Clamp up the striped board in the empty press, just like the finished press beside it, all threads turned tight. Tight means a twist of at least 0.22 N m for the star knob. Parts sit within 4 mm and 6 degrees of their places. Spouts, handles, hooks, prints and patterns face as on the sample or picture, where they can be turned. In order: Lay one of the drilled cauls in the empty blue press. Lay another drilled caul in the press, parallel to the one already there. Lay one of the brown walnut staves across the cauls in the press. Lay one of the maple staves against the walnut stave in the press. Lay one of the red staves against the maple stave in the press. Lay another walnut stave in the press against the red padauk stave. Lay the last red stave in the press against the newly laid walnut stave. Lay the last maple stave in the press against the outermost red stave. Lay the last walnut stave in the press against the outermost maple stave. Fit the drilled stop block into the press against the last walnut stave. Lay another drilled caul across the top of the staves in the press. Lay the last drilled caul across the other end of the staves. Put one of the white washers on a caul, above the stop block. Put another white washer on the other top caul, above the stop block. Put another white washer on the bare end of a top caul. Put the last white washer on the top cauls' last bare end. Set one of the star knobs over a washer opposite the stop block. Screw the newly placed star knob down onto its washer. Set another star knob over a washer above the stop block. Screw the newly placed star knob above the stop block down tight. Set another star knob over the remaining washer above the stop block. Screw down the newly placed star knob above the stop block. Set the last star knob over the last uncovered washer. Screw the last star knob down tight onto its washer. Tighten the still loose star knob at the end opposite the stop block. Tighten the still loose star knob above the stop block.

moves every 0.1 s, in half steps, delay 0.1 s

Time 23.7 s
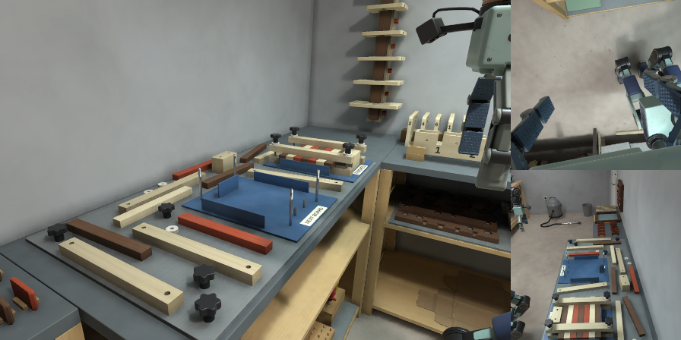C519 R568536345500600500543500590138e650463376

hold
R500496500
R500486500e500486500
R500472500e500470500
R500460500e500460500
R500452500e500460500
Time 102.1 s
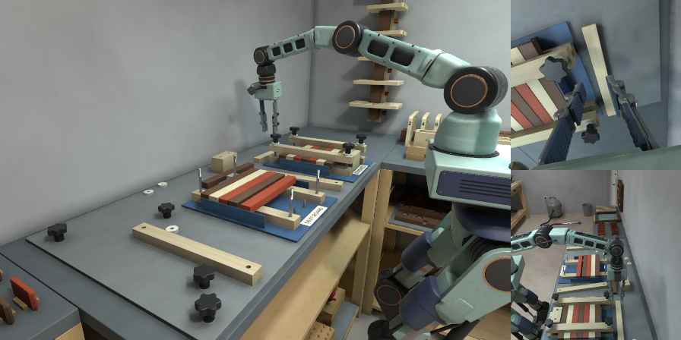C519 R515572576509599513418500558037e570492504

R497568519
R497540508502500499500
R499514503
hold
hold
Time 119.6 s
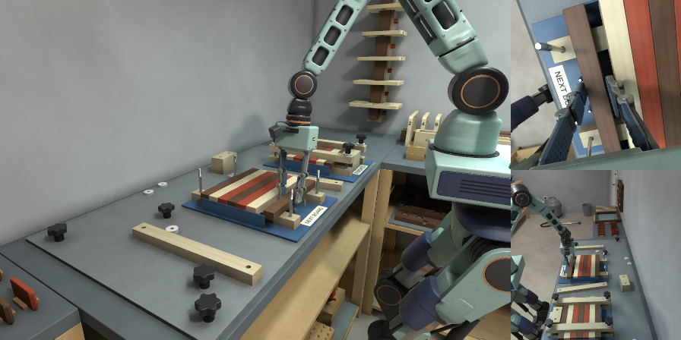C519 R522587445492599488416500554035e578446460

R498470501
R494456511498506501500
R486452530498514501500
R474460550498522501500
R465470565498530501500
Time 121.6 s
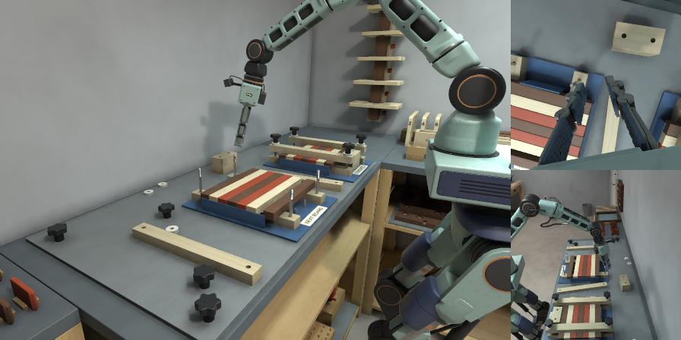C519 R485565513477597502510500599035e572456474

R457516579502536506500
R460518575502536506500
R462518575502534506500
R467522560502528504500
R479526537502518504500
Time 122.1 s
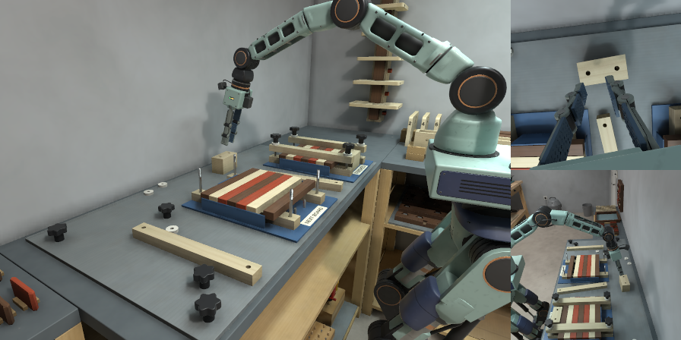C519 R474570534476596511542500591035e561471479

R489520515503508501500
R496508506
hold
hold
hold
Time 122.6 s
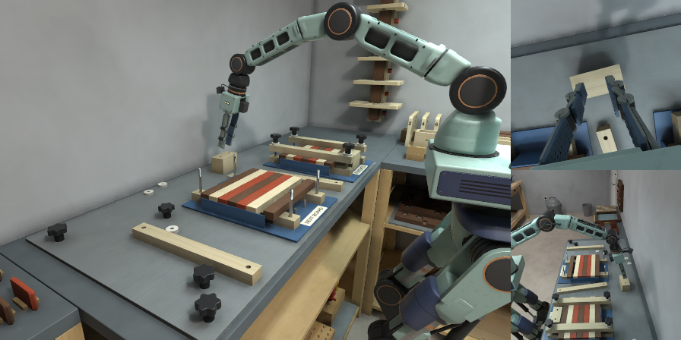C519 R472573537476596513547499588035e558478481

R500508500500500500540
R500516500500500500540
R498520501500500500540
R498518501500500500540
R498518501501500502540
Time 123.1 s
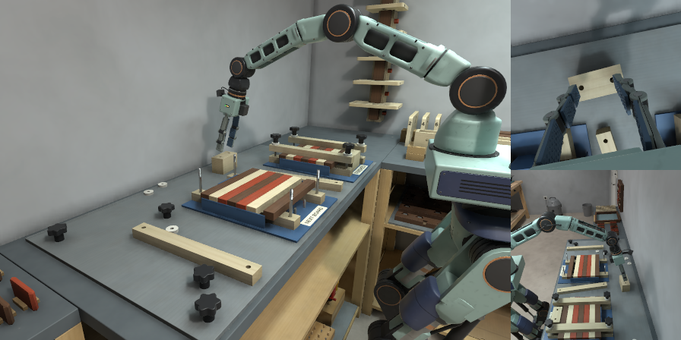C519 R472576537476596513547499588066e557479481

R498518501499500503540
R498518501498500501529
R497520503
R496530502
R494538502
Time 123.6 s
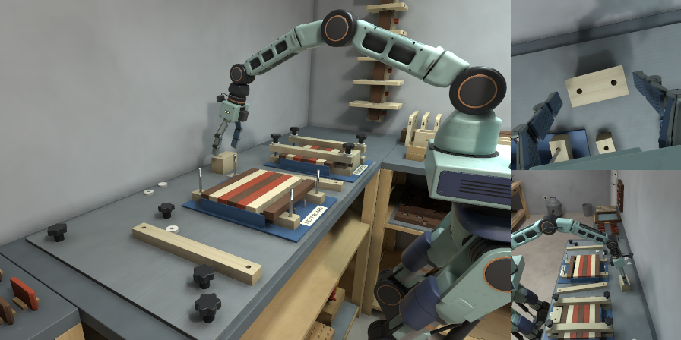C519 R471583538476596513547500588116e556483483

R494536502
R496528502
R498516501
hold
hold
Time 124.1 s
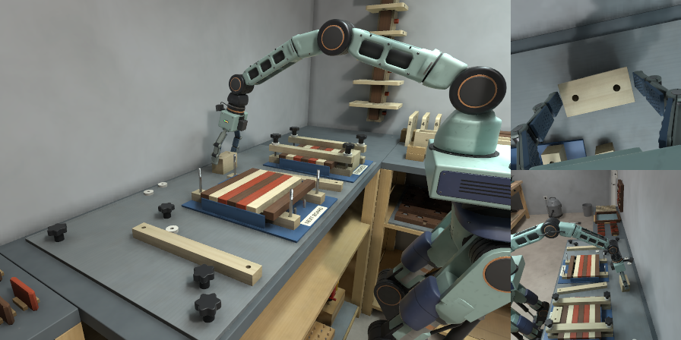C519 R470589538476596513547500588116e555488484

hold
hold
R500500500500500500460
R500500500500500500460
R500500500500500500460
R500500500500500500460
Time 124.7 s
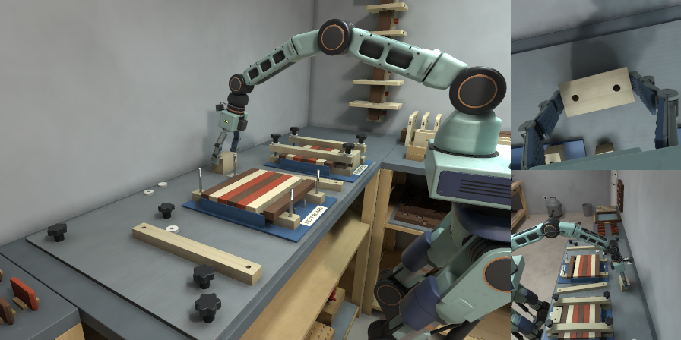C519 R470589538476596513547500588100e555487484

R500500500500500500490
R500500500500500500490
R502496499500500500490
R505480496
R508458488
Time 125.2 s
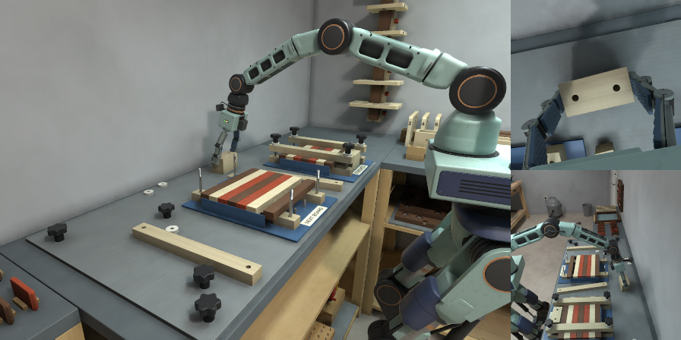C519 R471588538475596513547500588099e555486483

R519436468
R531424450
R537418443500502500500
R540420442
R542424439498502496500
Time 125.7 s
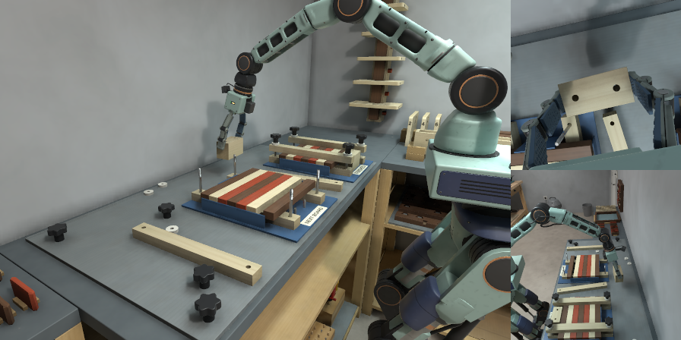C519 R477570527474596514548500588099e562468476

R543428436
R546452429499502498500
R551476420
R557492413499502498500
R558500410499502498500
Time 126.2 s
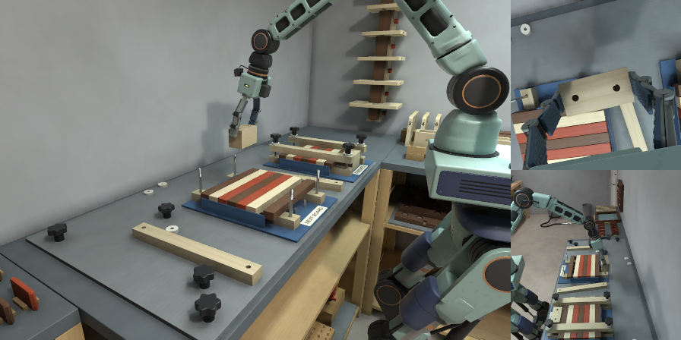C519 R492557504475596514550500587099e577446459

R558506412499502498500
R557510413499502498500
R556514411499502498500
R558514410499502498500
R558514410499502498500
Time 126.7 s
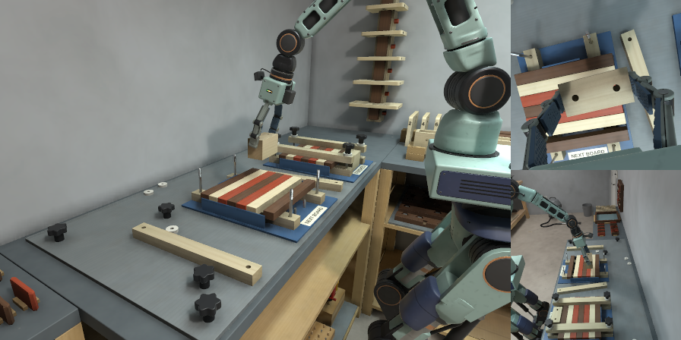C519 R508559480476596515551500586099e589437447

R558516410499502498500
R558516410499504498500
R558516412
R557518413
R557520413500502500500
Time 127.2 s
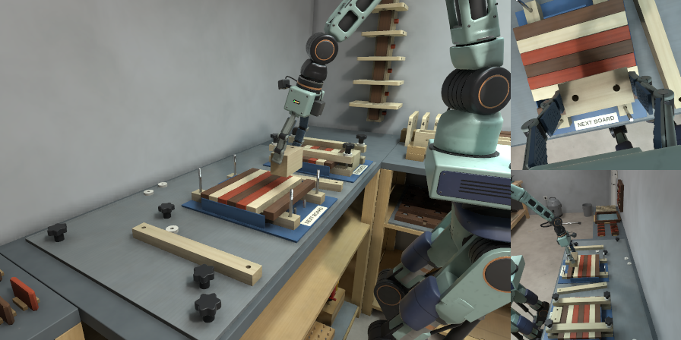C519 R524564455476596516553499585099e600433437

R550522422
R543526436497502499500
R525530461
R510532483
R505520496
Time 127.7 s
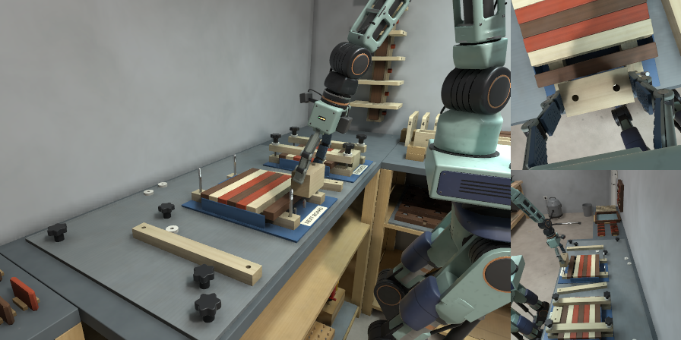C519 R533572441476596515554500584099e600433432

R502506499500500500500
hold
R498498501
R498500501
R500514500
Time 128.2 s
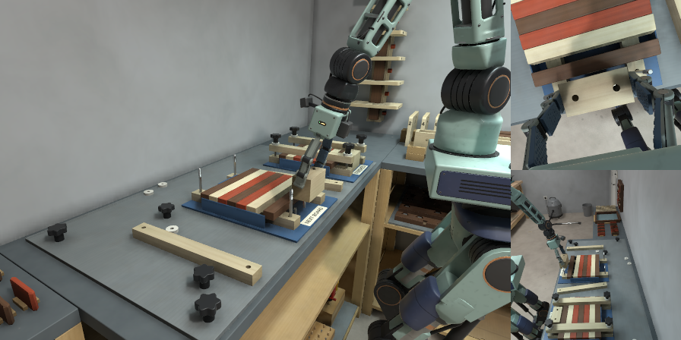C519 R533572441476596515554500584099e600433431

R498530501
R493532505
R490526507499500498500
R487514510
R483504511
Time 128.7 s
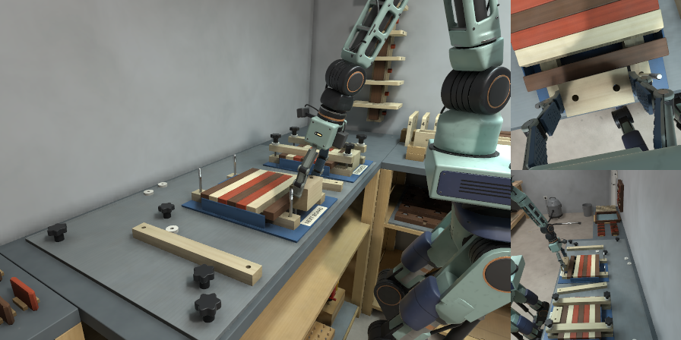C519 R531579442477596515554499584099e593436429

R484502509
R486504508
R493508505
R498512501
R500512500
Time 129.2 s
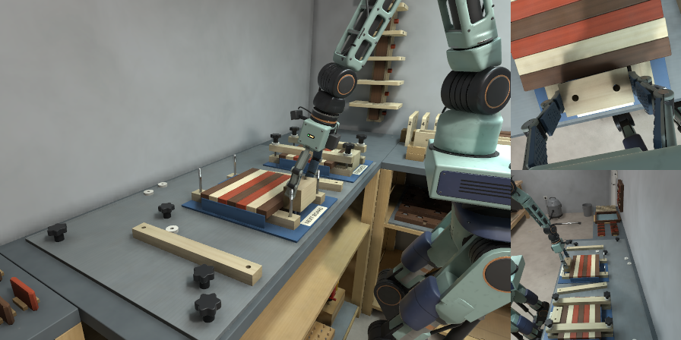C519 R528581445477596515554500584099e589438430

R500512500
hold
hold
hold
R500508500
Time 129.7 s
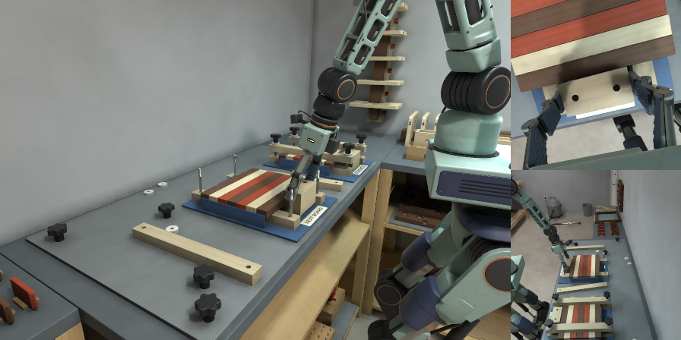C519 R528583444477596515554500584099e587439429

R500516500
R500518500
R500512500
R500506500
hold
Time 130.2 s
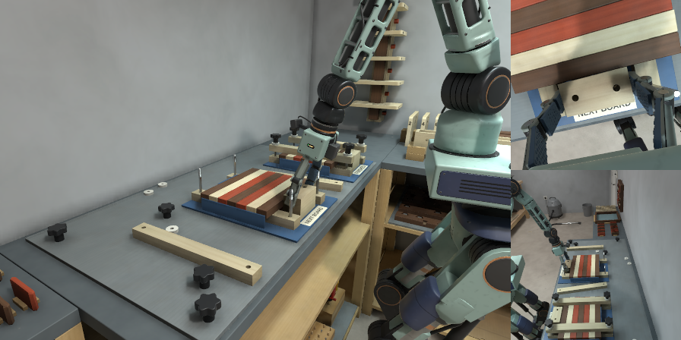C519 R528587444477596515554500584099e584441427

hold
R500502500500500500510
R500502500500500500508
hold
hold
R500488500
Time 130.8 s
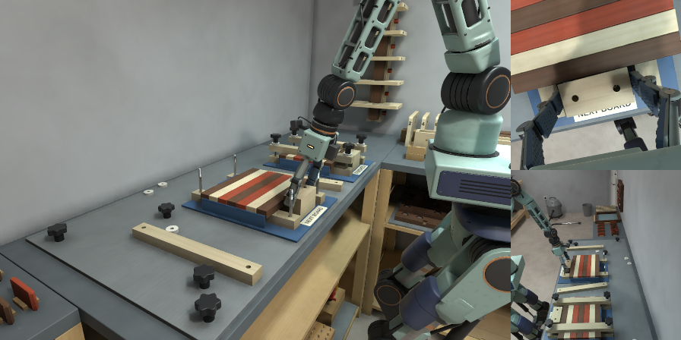C519 R528587444477596515554500584107e583441427

R500466500
R500440500
R497416497
R481422486
R457448470498500496500
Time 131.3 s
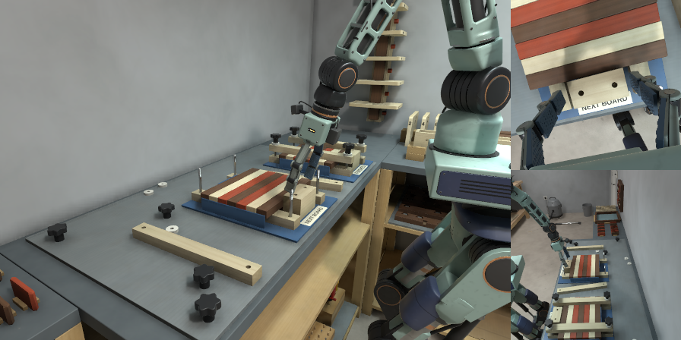C519 R527572444477596515554500584107e597434433

R433478455e471514482
R418496444498500496500e444526471
R413508437498500496500e431534471
R411514438496500495500e428540474
R413516439496498495500
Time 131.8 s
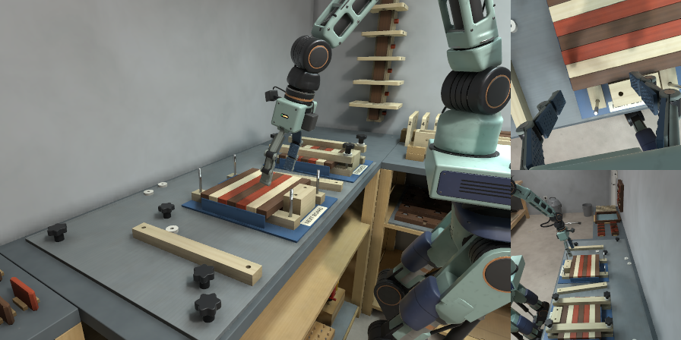C519 R510568432480597514554499584107e587439428

R413514437497498497500
R413516437497498499500
R413518439497498499500
R413518439495500498500
R411520438495500498500
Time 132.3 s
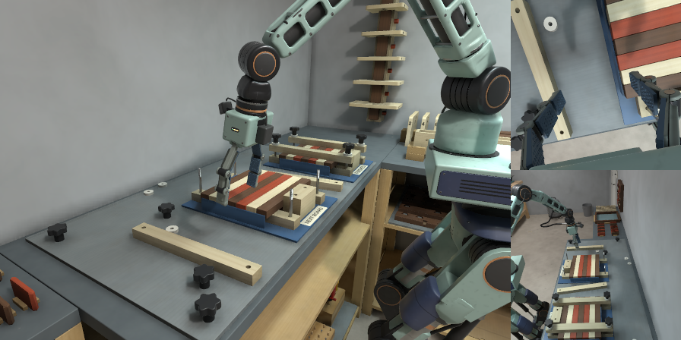C519 R484573413485598511553499585107e564458420

R414522441497498499500
R416524440497498499500
R433526455497500499500
R456528473
R477522488
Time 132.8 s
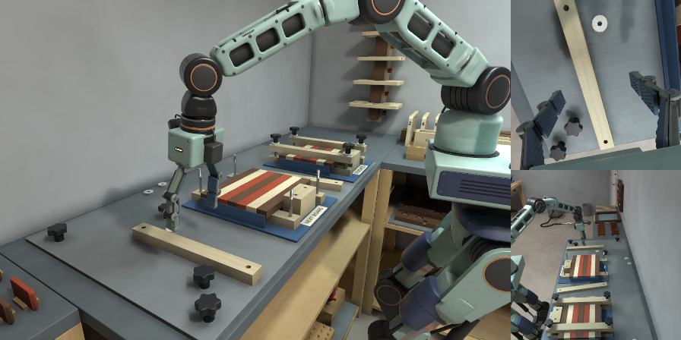C519 R464579399489599509553498585107e551477415

R491508495
R497500499
hold
hold
R500506500498500501460
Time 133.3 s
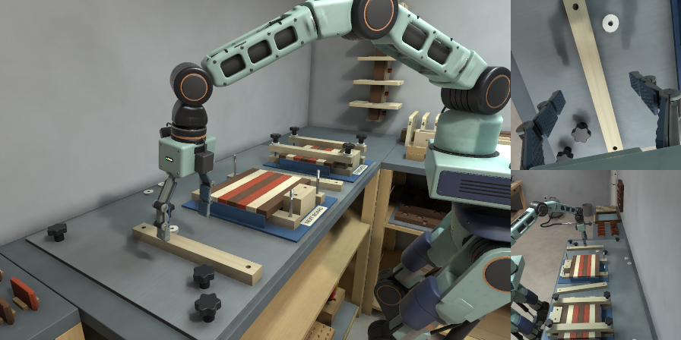C519 R461582397488599508553499585107e549482414

R498514501500500500460
R499520503500500500460
R500520500500500500460
R498518501500500500466
R498520501
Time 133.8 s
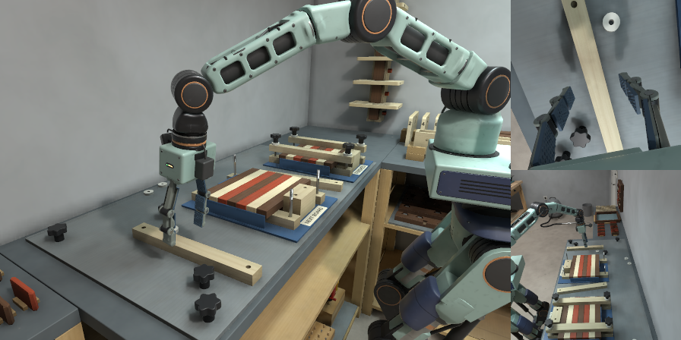C519 R461586398488599508553499585064e548484414

R499526503
R498532501498498501500
R498532501
R498526501
R500514500
